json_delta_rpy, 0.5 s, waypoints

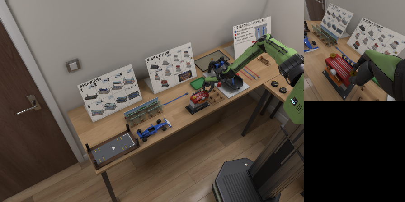R 304 -526 154, 18 19 -96, 66 -75 -2, 10, tips 16 29 124, 15 63 126, 7 45 65, -10 42 57. Base. Camera 924 547 1447, -12 -63 -77, -98 20 0

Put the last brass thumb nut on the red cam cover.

{"arm": {"position": {"x": -0.5, "y": 0.1, "z": -4.8}, "rotation": {"roll": -0.1, "pitch": -0.5, "yaw": 0.0}, "grip": 0.00, "thumb": {"thumb_x": 0.5, "thumb_y": 8.4, "thumb_z": -1.9}, "index": {"index_x": 1.2, "index_y": -8.6, "index_z": -2.2}, "middle": {"middle_x": 0.0, "middle_y": 0.1, "middle_z": 0.3}, "ring": {"ring_x": 0.0, "ring_y": 0.5, "ring_z": -0.4}}}
